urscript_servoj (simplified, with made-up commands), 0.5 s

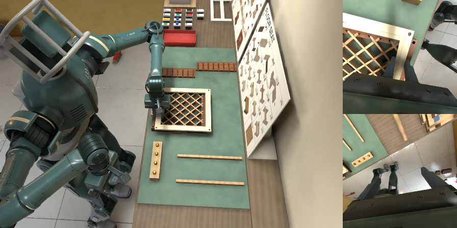R joints 128 66 -98 113 -64 108 -130, 360 -298 1188, 0 0 -100, 0 -100 0, 110. L joints 74 58 -91 129 -106 84 -4, 335 201 911, 0 0 -100, -97 -24 0, 24. Torso joints 431. Base. Camera 682 -624 2057, -20 58 -79, 95 30 -2
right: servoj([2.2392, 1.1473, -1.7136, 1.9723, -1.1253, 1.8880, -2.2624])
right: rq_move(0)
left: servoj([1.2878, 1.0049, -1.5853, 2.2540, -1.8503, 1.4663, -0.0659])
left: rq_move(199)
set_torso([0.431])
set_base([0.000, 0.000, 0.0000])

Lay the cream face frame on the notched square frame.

left: servoj([1.2732, 1.0420, -1.5934, 2.2978, -1.8801, 1.4558, -0.0549])
left: rq_move(254)
